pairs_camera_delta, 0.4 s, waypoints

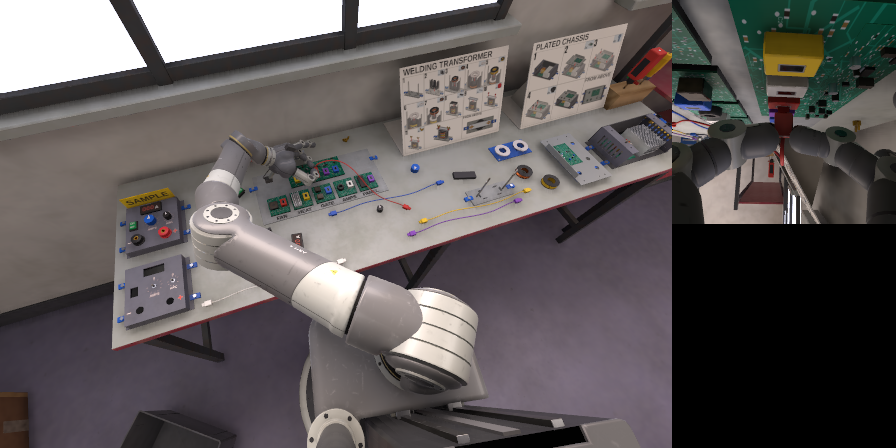R -76 -193 1040, 72 8 69, -34 -82 46, 7, tips 0 -16 158, 30 95 177, 0 14 161, -30 95 177. Base. Camera 852, 0 -50 -87

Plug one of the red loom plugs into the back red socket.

position x=+2 y=+3 z=+7 rotation rx=-0.1 ry=+0.0 rz=+0.1 grip=-7 thumb thumb_x=+0 thumb_y=+24 thumb_z=-18 index index_x=+0 index_y=-1 index_z=+0 middle middle_x=+0 middle_y=-36 middle_z=-30 ring ring_x=+0 ring_y=+0 ring_z=+0 | base forward=+0 left=+0 turn_left=+0.0
